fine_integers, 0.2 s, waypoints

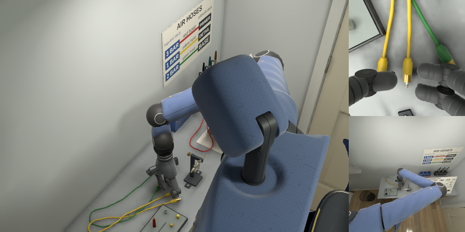R 441 -439 24, -14 9 -99, 80 -58 -17, 23, tips 0 -23 159, 15 22 160, -15 22 160. Base. Camera -25 471 1391, 32 -66 -68, -90 -43 -1
44119,-43911,2400,-26670,-13616,1263,2275,0,-2346,15863,1517,2177,16015,-1517,2179,16020,0,0,0

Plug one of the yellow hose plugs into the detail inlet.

44094,-43870,2413,-26702,-13402,1317,2053,0,-2211,15860,1517,2134,15996,-1517,2136,16000,-5,-1,-4
